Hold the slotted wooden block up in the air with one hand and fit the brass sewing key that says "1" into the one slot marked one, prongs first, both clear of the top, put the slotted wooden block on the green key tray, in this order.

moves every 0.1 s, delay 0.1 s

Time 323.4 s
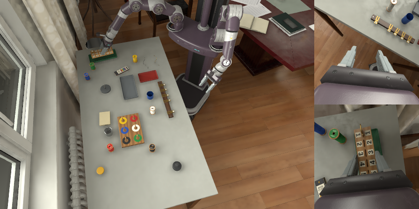C558 R387830589445581482469500595049e466732605 L582802472453582467444500583060e613698529

R498515504
R500511502
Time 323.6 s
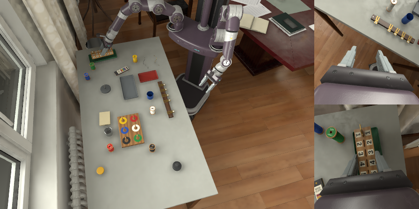C558 R386834590445581482469500595049e465735606 L582803472453582467444500583060e613698529

R501507501
R501504500
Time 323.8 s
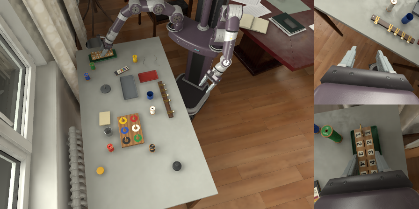C558 R386836590444581482469499595049e465738606 L581802472453582467444500583060e613698529

R502503500 L502500500
R501502500e497501499 Le500500500
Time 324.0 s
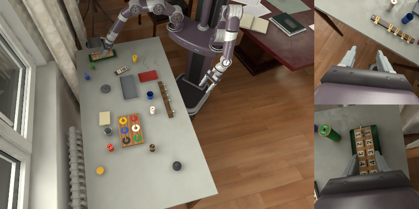C558 R386838590444581483469499595049e465739606 L582802472453582467444500583060e613698529

hold
hold
